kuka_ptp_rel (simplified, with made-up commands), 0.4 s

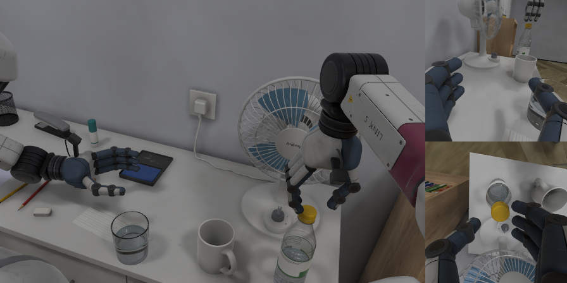R joints 160 59 53 93 114 97 105, 568 -400 243, 0 1 -100, -22 97 1, 45, tips 0 -32 145, 23 30 146, 0 31 146, -23 30 147. L joints 122 40 45 103 -116 42 112, 622 25 125, 23 -97 0, -97 -23 0, 96, tips 0 57 145, 23 -56 147, 0 -56 147, -23 -56 147. Torso joints 107. Camera 52 -351 660, 81 24 -54, 32 -95 6

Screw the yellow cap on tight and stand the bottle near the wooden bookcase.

R: PTP_REL {A1 1.45, A2 1.25, A3 6.39, A4 -0.35, A5 0.72, A6 7.83, A7 1.63}
L: PTP_REL {A1 -0.27, A2 -0.14, A3 -0.06, A4 -0.29, A5 -0.04, A6 0.19, A7 0.08}
L: GRIP(95.3)
